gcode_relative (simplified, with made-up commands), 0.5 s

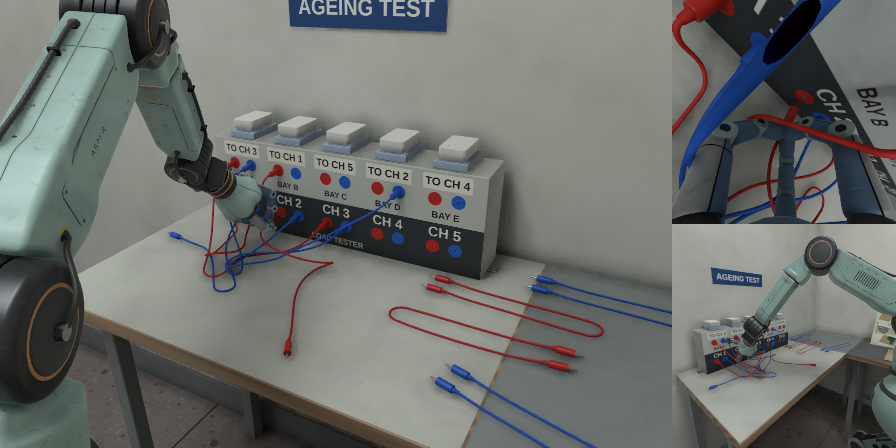R 589 303 48, 66 -6 -75, 29 -90 32, 0, tips 0 -8 132, 5 3 131, -6 7 134. Base. Camera -153 -468 546, 71 56 -43, 61 -79 -3

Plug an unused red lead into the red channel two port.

G91 G1 X-1.9 Y-3.4 Z10.6 A0.4 B-2.0 C6.3 S0.0
M100 (thumb) 0.0 -2.8 2.8
M100 (index) 3.5 2.8 4.4
M100 (middle) -2.9 2.2 4.7
